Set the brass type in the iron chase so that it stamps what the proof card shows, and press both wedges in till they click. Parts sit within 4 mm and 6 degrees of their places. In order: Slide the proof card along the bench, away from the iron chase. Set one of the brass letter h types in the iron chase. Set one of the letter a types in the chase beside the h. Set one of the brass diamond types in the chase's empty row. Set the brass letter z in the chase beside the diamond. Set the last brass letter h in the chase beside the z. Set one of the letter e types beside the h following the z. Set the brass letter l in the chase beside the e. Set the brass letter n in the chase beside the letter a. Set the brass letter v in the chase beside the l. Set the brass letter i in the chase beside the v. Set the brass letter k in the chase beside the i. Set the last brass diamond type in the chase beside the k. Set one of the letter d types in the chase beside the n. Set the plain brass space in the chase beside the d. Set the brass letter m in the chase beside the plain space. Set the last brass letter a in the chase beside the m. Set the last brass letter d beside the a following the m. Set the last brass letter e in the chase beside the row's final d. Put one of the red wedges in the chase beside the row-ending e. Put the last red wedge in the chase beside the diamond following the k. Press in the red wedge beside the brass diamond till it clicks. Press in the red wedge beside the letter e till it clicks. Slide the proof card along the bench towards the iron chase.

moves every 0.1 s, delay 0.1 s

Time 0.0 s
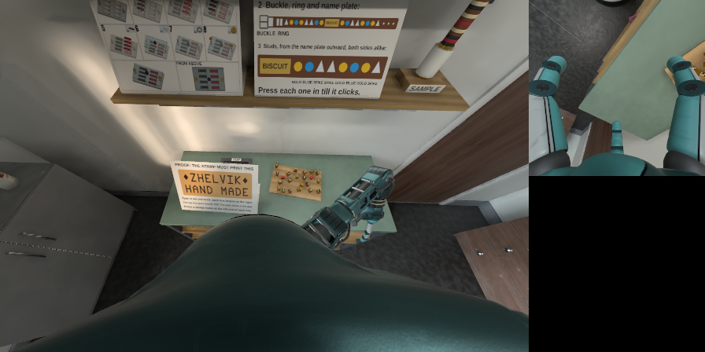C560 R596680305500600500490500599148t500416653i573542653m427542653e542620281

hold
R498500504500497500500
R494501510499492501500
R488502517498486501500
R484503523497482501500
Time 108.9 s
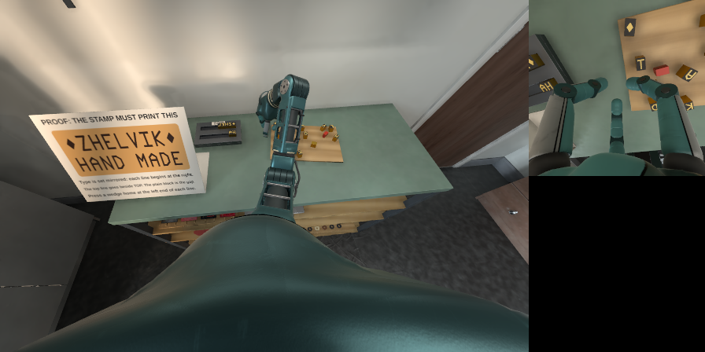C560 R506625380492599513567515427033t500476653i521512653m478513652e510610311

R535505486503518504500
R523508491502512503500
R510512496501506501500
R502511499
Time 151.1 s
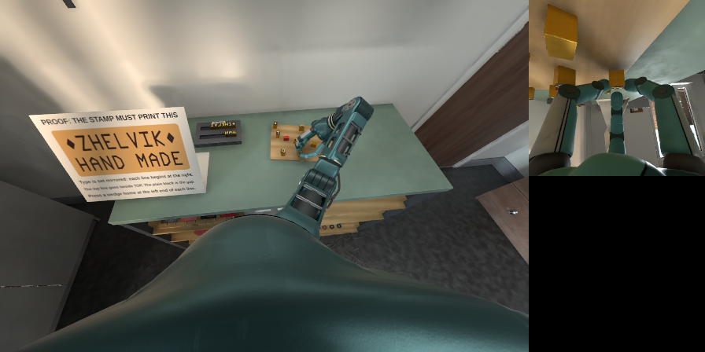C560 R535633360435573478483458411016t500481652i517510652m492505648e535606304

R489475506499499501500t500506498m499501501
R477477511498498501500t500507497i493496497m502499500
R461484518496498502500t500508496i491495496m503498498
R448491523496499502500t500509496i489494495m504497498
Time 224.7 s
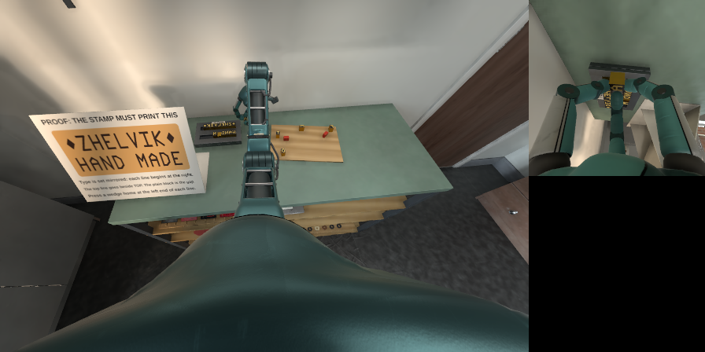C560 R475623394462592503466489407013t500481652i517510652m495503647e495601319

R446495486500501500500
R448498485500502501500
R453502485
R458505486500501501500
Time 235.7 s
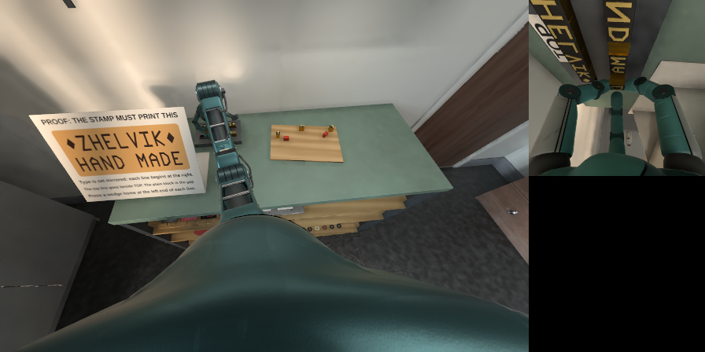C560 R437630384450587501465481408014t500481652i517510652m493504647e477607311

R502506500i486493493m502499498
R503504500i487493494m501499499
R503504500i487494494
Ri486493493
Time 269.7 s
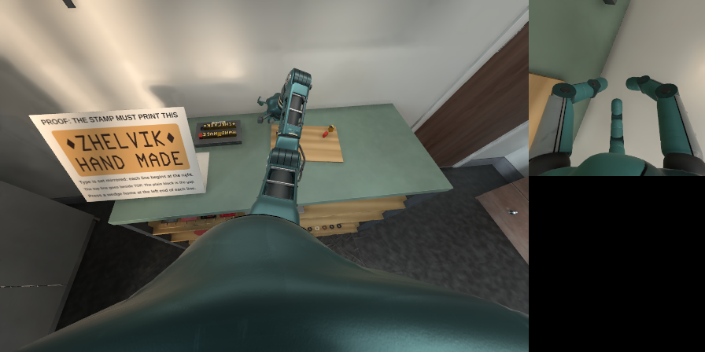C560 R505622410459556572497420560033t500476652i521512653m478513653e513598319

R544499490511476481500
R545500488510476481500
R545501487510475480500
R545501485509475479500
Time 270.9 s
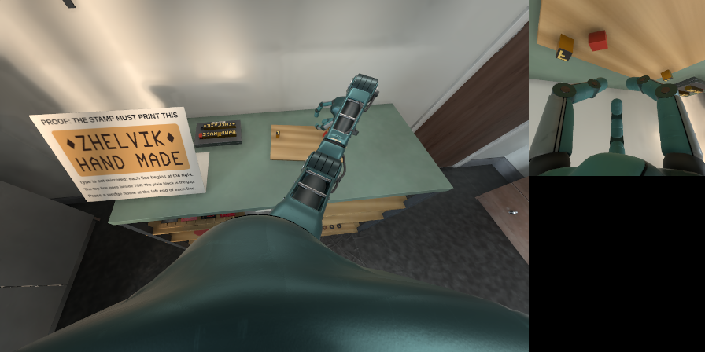C560 R560624391457581540410464476033t500476652i521512653m478513653e536595311

R518509493499491489500
R508512497500496495500
R501511499500499499500
R499506500
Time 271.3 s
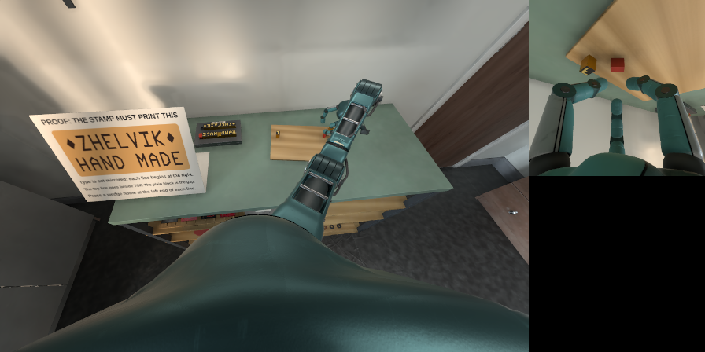C560 R566629388464587534409475466033t500476652i521512653m478513653e538596310

hold
hold
hold
R499503500
R500507500500501500500
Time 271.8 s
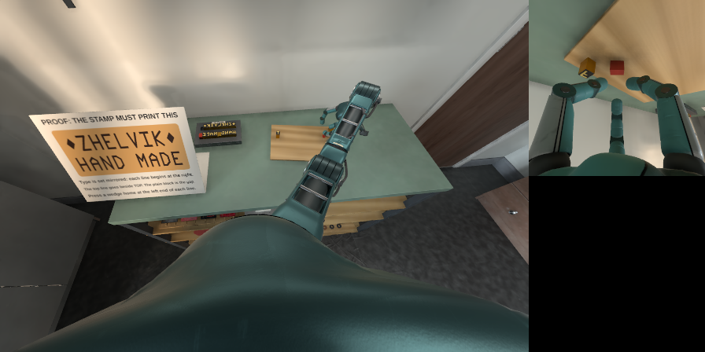C560 R566630388463587534409475466033t500476652i521512653m478513653e538596309

R500510500
R500510500
R500510500
R500508500t500502501i497498500m503498500
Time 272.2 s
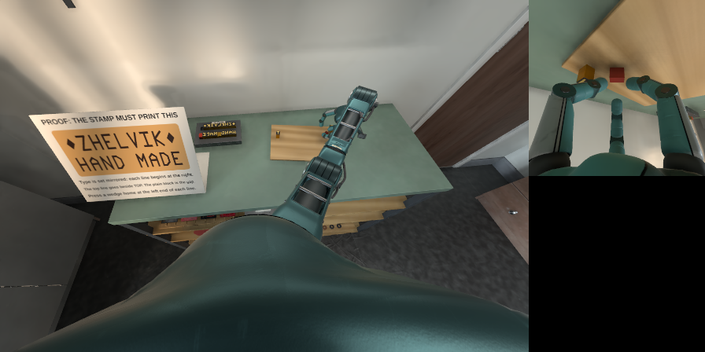C560 R566634388464587535409475467033t500476652i521512653m478513653e537598309

R500505500t500504501i495497500m505497500
R500502500t500505500
R500501500t500502499i499499499m502499499
Rt500505498i494497497m506497497
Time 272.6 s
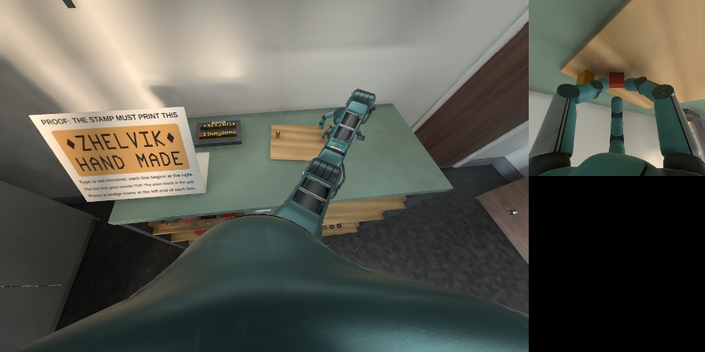C560 R566636388464586535409475467025t500479653i518510653m482510653e537599309

Rt500509496i489494494m510494494
Rt500511495i486492493m513493493
hold
Rt500510496m505497498
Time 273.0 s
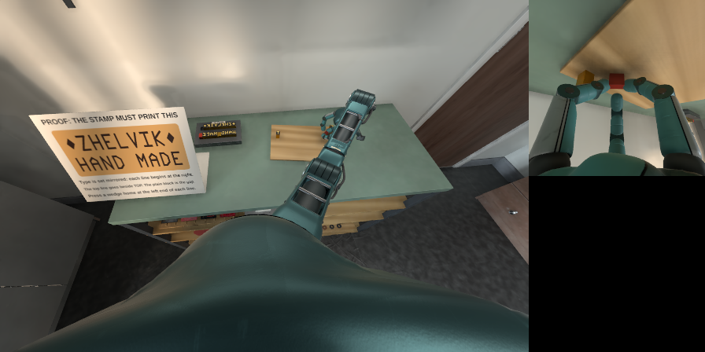C560 R566636388464587535409475467015t500480652i516509652m492504647e537599308

hold
R500497500
R500493500
R500485500
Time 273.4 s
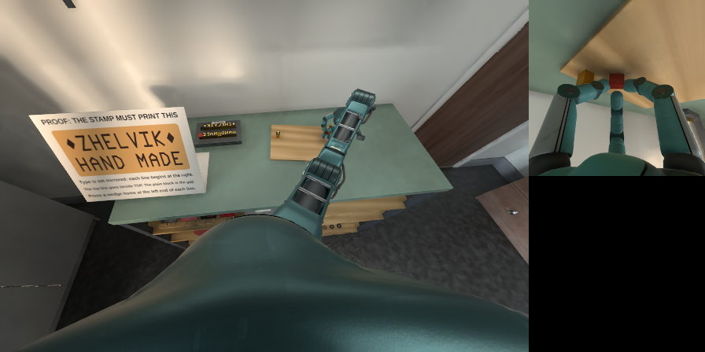C560 R566635388464587535409475467013t500480652i516509652m495503646e537599308

R498478500
R490475502499498500500
R478476505498495501500
R462482509497491501500
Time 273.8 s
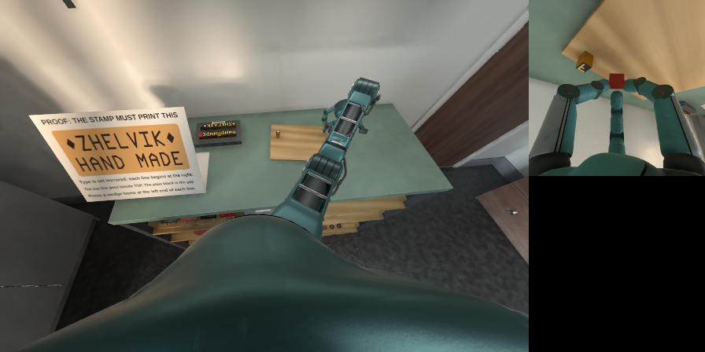C560 R563626389463587533410475466012t500480652i516509652m495503646e537596310

R449489511496489502500
R441494511495487502500
R440496510495487502500
R439497509496487502500
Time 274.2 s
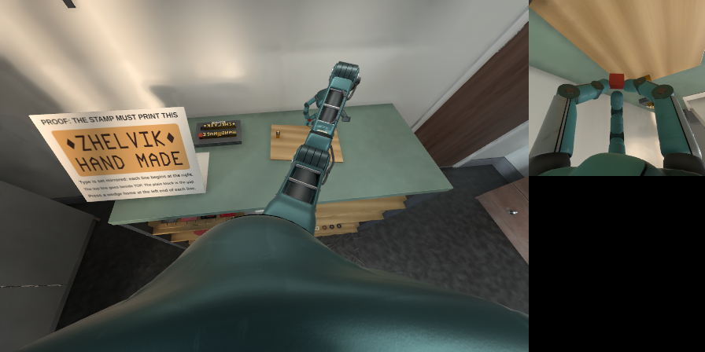C560 R542622393457587521417470453012t500480652i516509651m495503646e530593316

R439498507496487501500
R439498506497487501500
R438499506498488501500
R438499506498488501500
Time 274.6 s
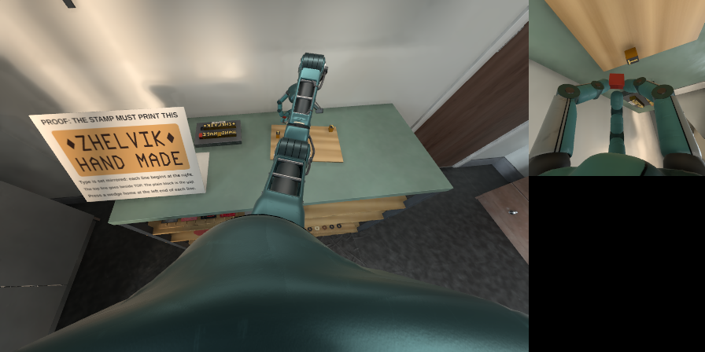C560 R516621396452587508428466440012t500480652i516509651m495503646e518591321

R439499505499488501500
R439499503500489501500
R439500502501489500500
R439500502501490500500
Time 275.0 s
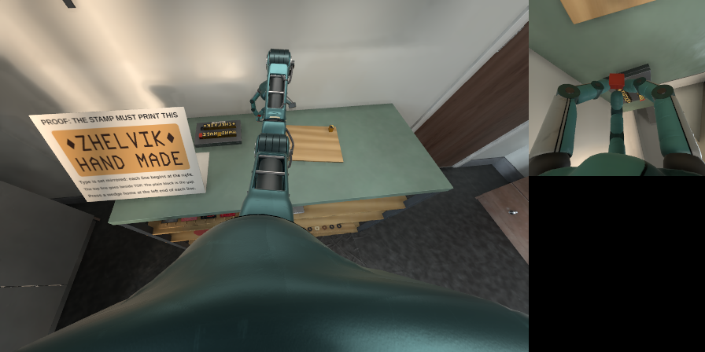C560 R490621397451587499439465429012t500480652i516509651m495503646e504589324

R438499501502490500500
R438499501503490501500
R439500500503491501500
R438501498504491501500
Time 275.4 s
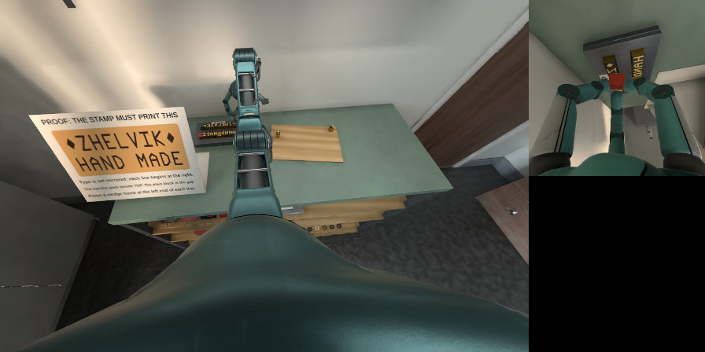C560 R464621398451587494450467420012t500480652i516509651m495503646e491587325

R439501497505492501500
R444502497505493501500
R451503497505493501500
R462506497504495501500
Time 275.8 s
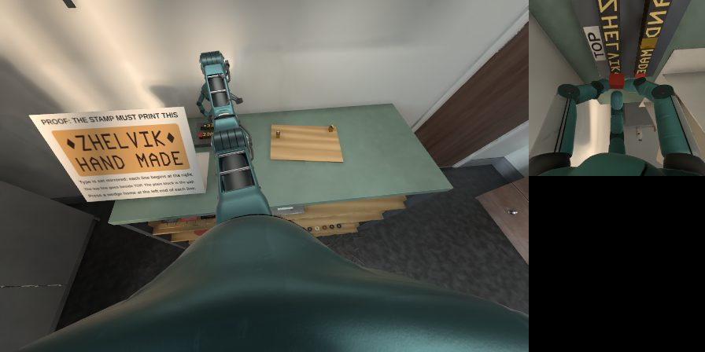C560 R439621397451587494460472412012t500480652i516509651m495503646e478585324

R471509497503497501500
R484511498502498501500
R495512499
R501508500
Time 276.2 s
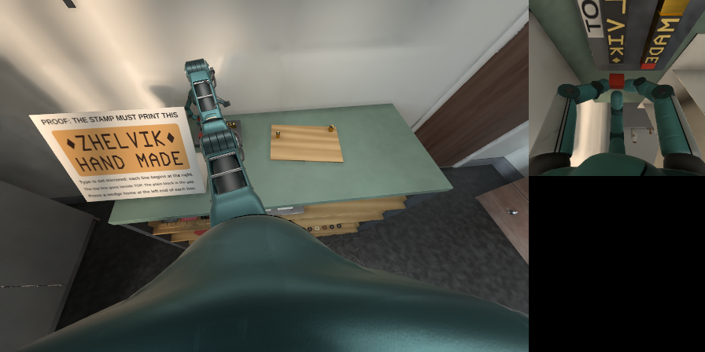C560 R429625396451587495465475410012t500480652i516509651m495503646e471585322

R501503500
hold
hold
R500503500
R500507500501500500500
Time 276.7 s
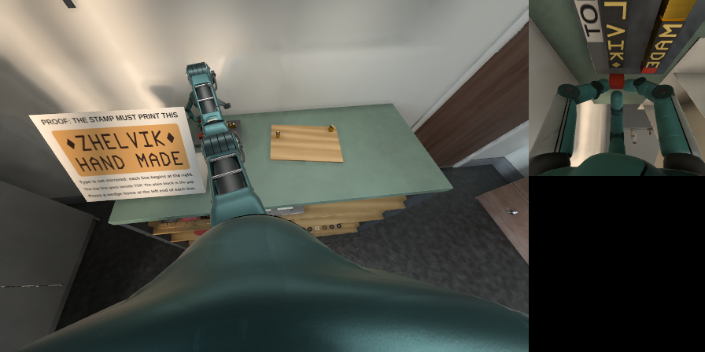C560 R429627396451587495465475410012t500480652i516509651m495503646e472586322

R500510500
R500510500
R500509500
R501507500
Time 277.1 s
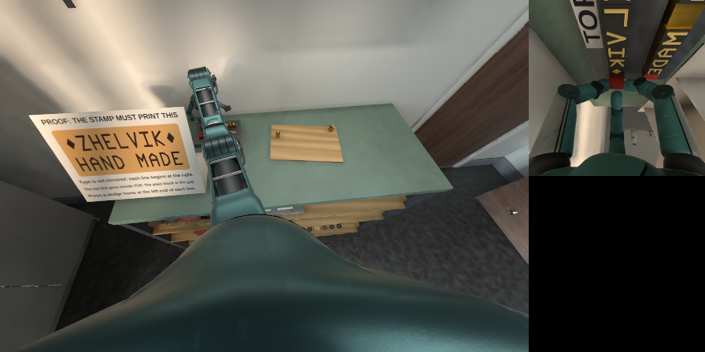C560 R429630396451587496465476409012t500480652i516509651m495503646e472588321

R501504500
R500503500
R500502501
R500502500
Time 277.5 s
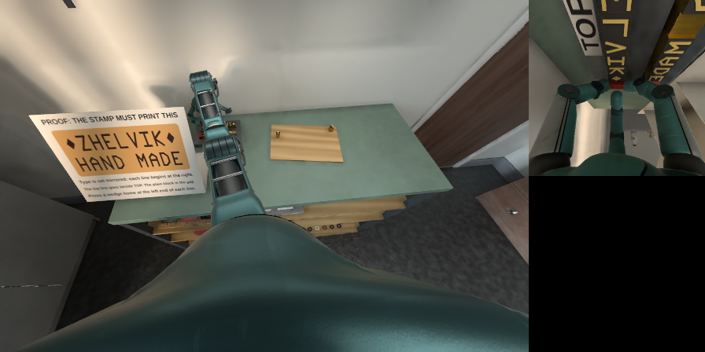C560 R429633396451587496465476409012t500480652i516509651m495503646e472589321

hold
hold
hold
Rt500505498i494496498
Rt500501500i499500500
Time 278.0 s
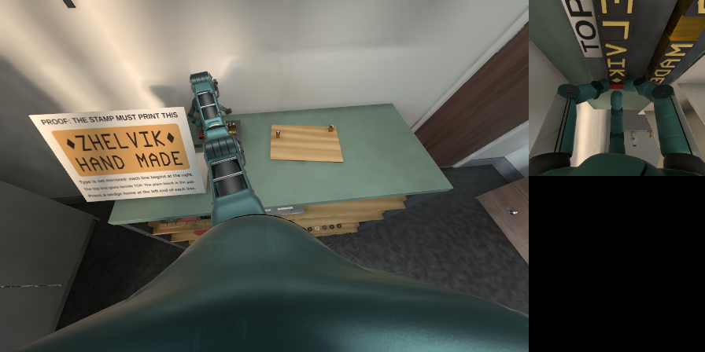C560 R429633396451587496465476409012t500480652i516509651m495503646e472589321

Rt500499500i501500500m499501500
Rt500498499i501501499m498501500
Rt500498499i501501499m497502500
Rt500497500i502501500
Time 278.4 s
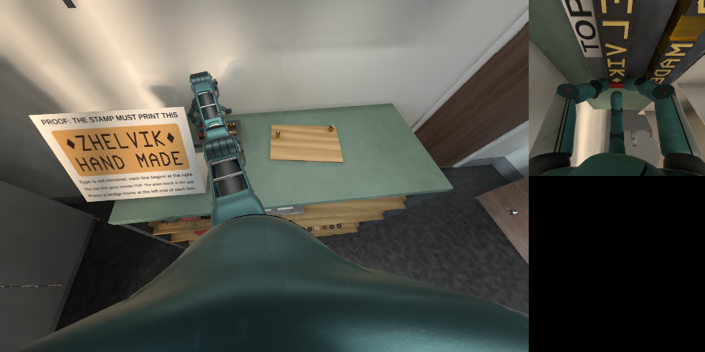C560 R429633396451587496465476409016t500478652i518510652m495503646e472589321

Ri502501500m498501501
Rt500499500m495503502
Rm491505504
Rm490506505
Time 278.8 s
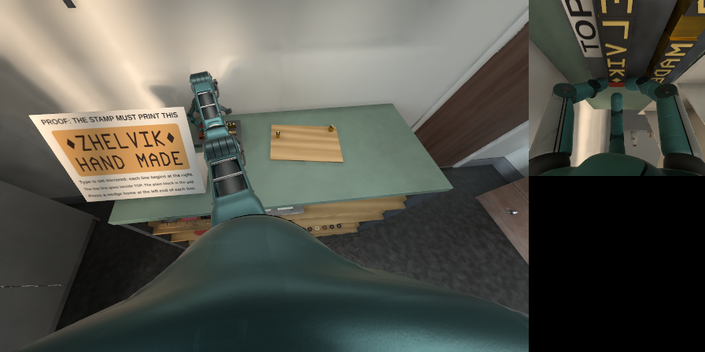C560 R429633396451587496465476409021t500476652i520511652m492505647e472589321

Rm491505504
Ri501500501m494504503
hold
R500496500
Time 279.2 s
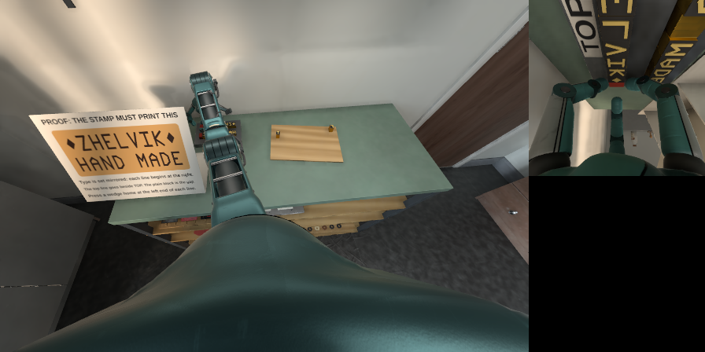C560 R429633396451587496465476409029t500476652i520512652m482511651e472589321

R500489500
R500480501501498501500
R501472503502495502500m499501500
R503473503504489501500
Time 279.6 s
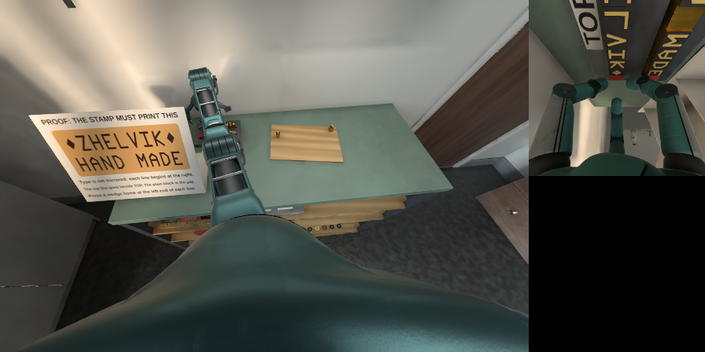C560 R429629396450587496466476409031t500476652i521512653m480512652e472588321

R506482503507481501500
R505494501509477498500
R501505500510479492500
R495510498510483488500
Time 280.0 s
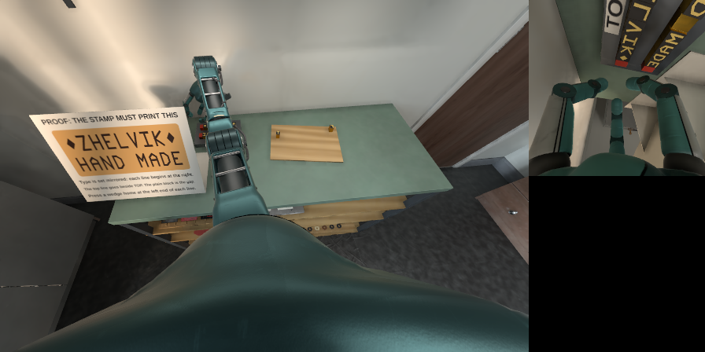C560 R431621397452587492489485402032t500476652i521512653m479512652e474584323

R492511497509488488500
R492508497507492490500
R494506498505495493500
R497503499503497495500
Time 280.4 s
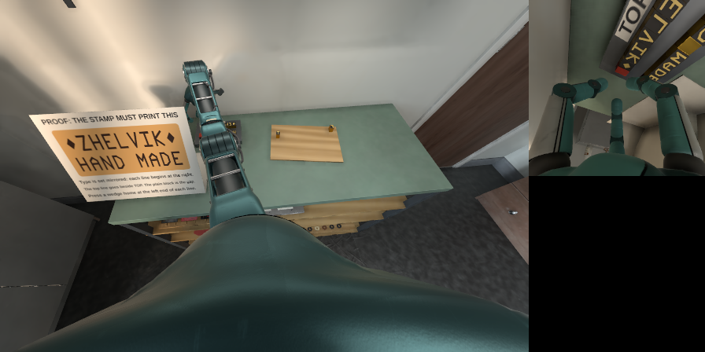C560 R429625396468595496507498400032t500476652i521512653m479512652e470586321

R499501499
hold
hold
Rt500500501
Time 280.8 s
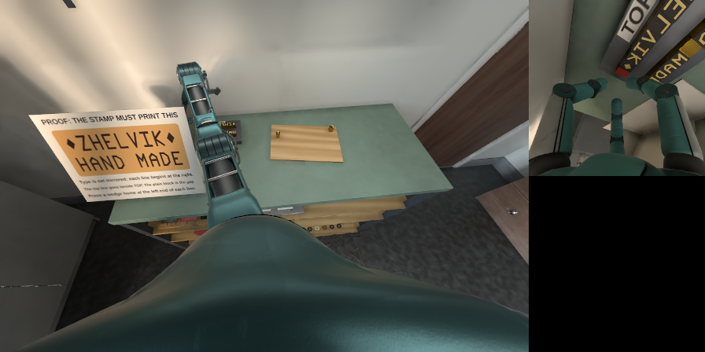C560 R428626396473596497509500400032t500476652i521512653m479512652e468587320

Rt500503503i499499502m502499502
Rt500527499i497498506m500500506
Rt500547490i495497507m505497508
Rt500550483i496498507m501499508
Ri495497503m506497503
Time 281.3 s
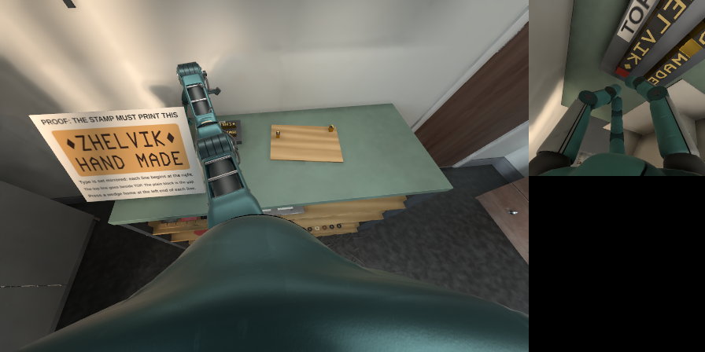C560 R428626396473596497509500400020t500508650i519511659m479512660e468587320

hold
Rt500506496i496498499
Rt500499501i496498496m504498497
Rt500492505i495497484m505497485
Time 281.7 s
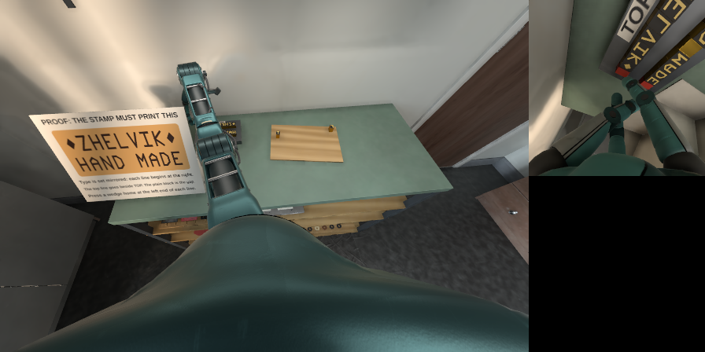C560 R428626396472596497509500400029t500532638i515509661m484509661e468587320

Rt500475513i499500466m502499466
Rt500472513i503502458m498501457
Rt500481508i509505469m492504469
Rt500483510i504503479
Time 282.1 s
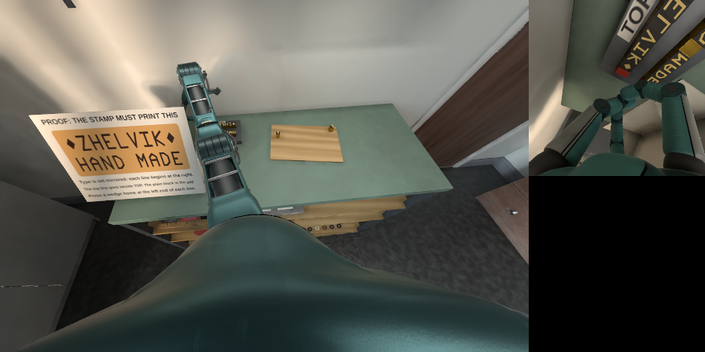C560 R428626396472596497509500400020t500521641i515509630m485509630e468587320

Rt500488506i503502494m497502491
Rt500493503i502501496
R500501500t500495502m499501497
R503504502
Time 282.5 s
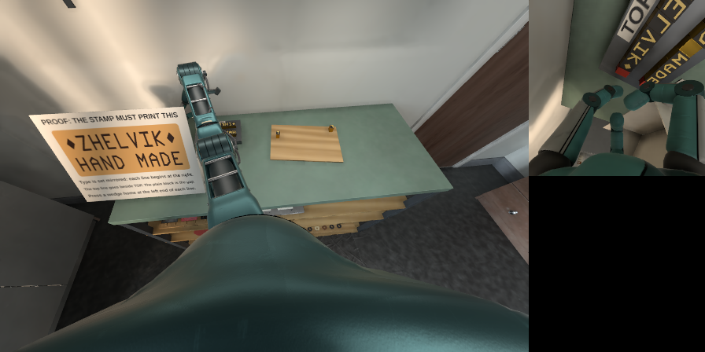C560 R428626396472596497509500400010t500501652i517510614m483510614e468587320

R506508503
R507510503
R505511503
R503510502
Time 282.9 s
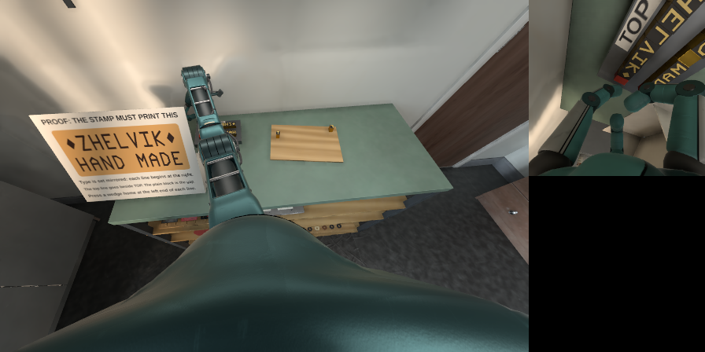C560 R430629397472596497509500400010t500500653i517510612m483510613e470587320

R501509500
R500508500
R500508500
R500511499500499500500t500498501
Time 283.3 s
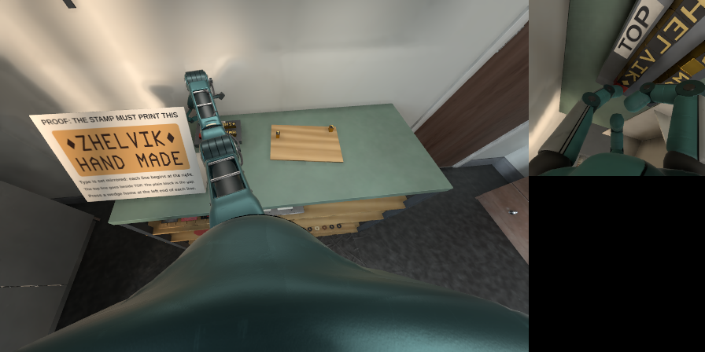C560 R430632398472596498509500400011t500502652i517510612m483510613e470588320

R500513499
R500515498t500495503
R500516498
R500516497t500493504
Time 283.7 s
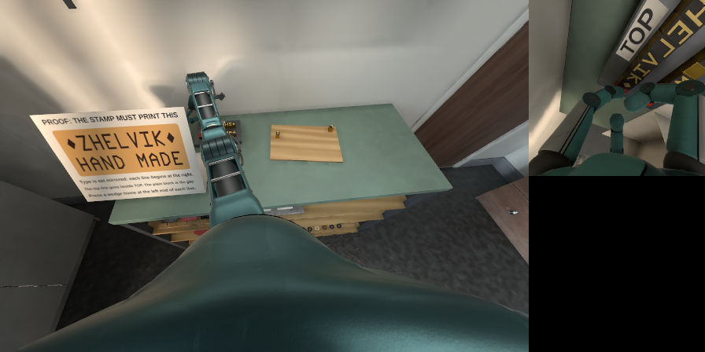C560 R430633399471596499510502401013t500505649i517510612m483510613e470588321

Rt500492505
R501512497
R501507496t500491506
R501501497t500490506
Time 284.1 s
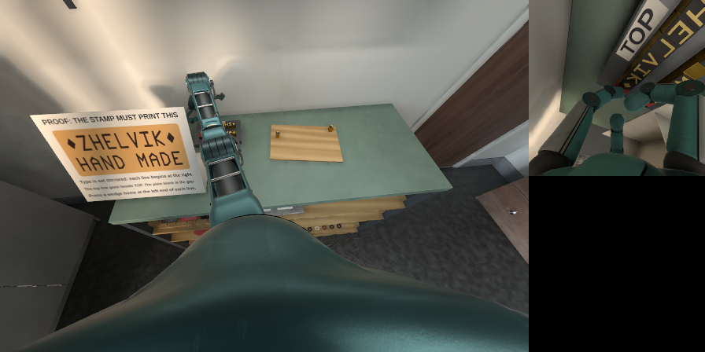C560 R430633399471596499510501401012t500504650i517510612m483510613e470588321

R500496498t500490506
R498491498t500491505
R496487498
R494486497t500502499
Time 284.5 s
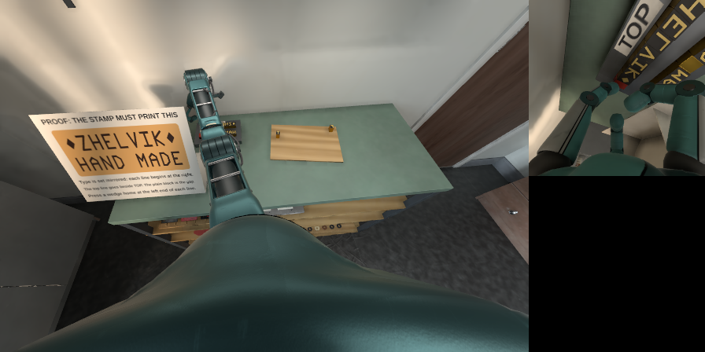C560 R430630397472596497510500400014t500494656i517510612m483510613e470588320

R493488496t500506497
R495493497
Rt500504498
hold
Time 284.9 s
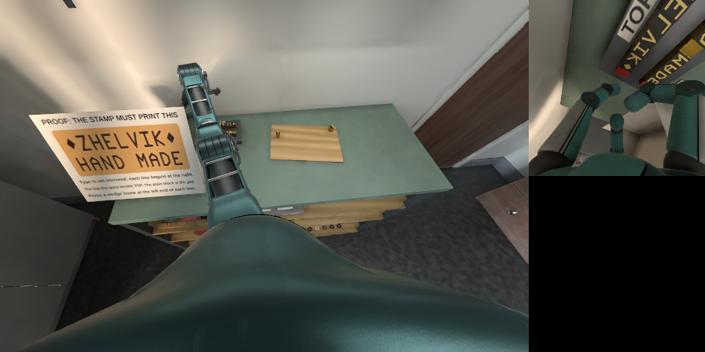C560 R428626396472596497510500401010t500499653i517510612m483510613e469587320

Rt500501499
R501499500
R503497500498501503500
R507494500496503507500
R511490497494503512500
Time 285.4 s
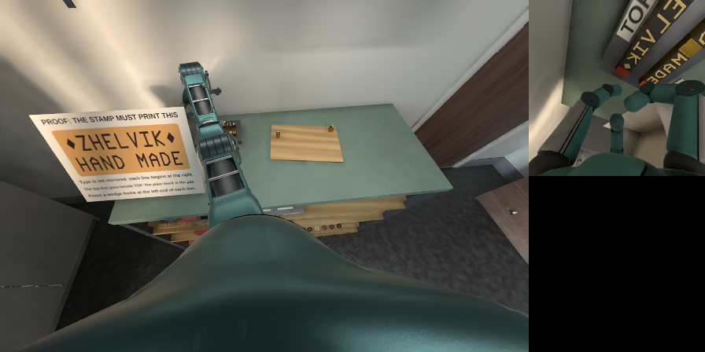C560 R429626396470595496509499400010t500500652i517510612m483510613e469587320

R513488492493502514500
R509494481496498508500
R503501472500493499500
R494507473502491491500
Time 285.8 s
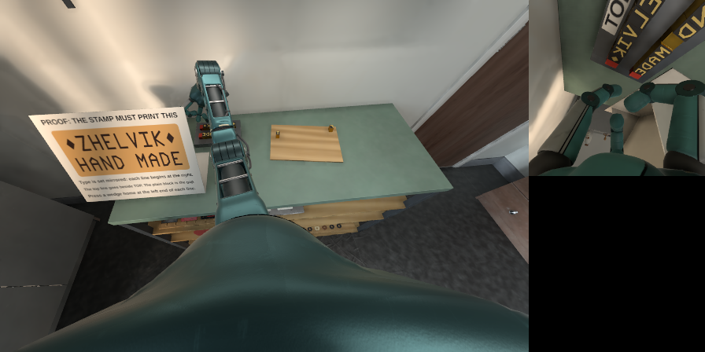C560 R432622390457590490509494401010t500500652i517510612m483510613e475592320

R490509482503493488500
R491509490503495489500
R495507494502497492500
R497503497501498495500
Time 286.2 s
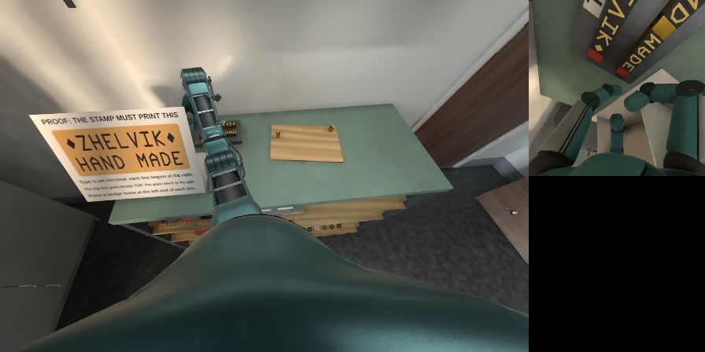C560 R430626383471595491518496402010t500500652i517510612m483510613e471598316

R499500499500499498500
hold
R500500500
R501501500
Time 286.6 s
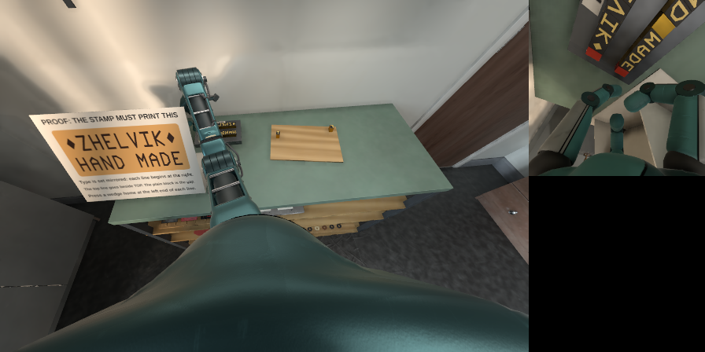C560 R429626383474596491519495402010t500500652i517510612m483510613e469597315

R503505502
R505509503
R506511504
R505511504
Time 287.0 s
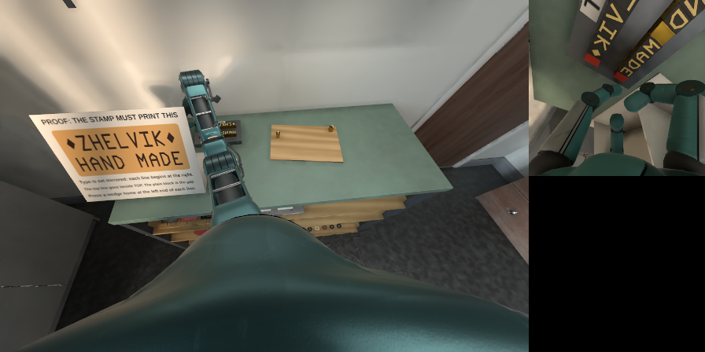C560 R431628384474596490519495402010t500500652i517510612m483510613e470598315

R503509503
R502508501
R501508500
R500509499
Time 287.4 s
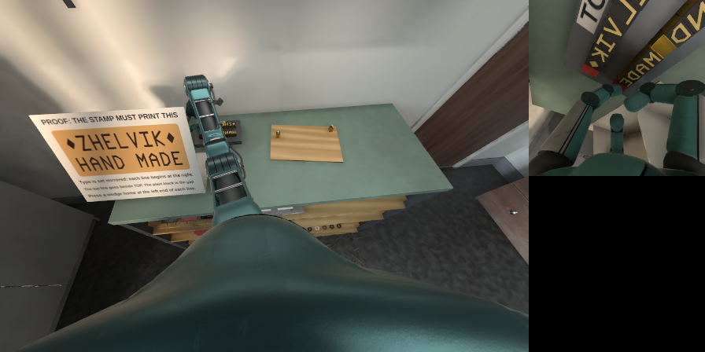C560 R432632385474596491519495402010t500500652i517510612m483510613e471599315

R500511499
R500513499t500498502
R500515498
R500516497t500495503
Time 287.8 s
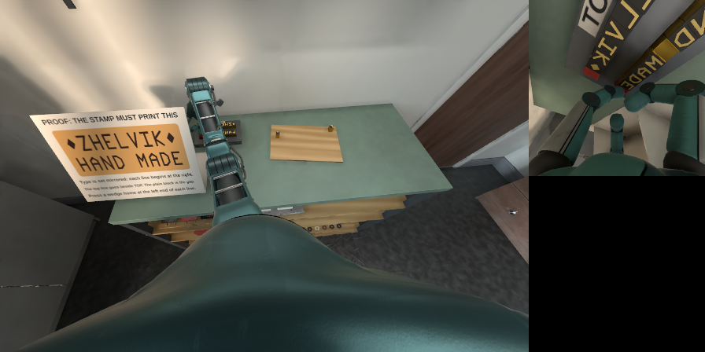C560 R431633386473596492519497402013t500504649i517510612m483510613e471600315

R500516496t500493504
Rt500492505
R500511495
R500507495t500492506
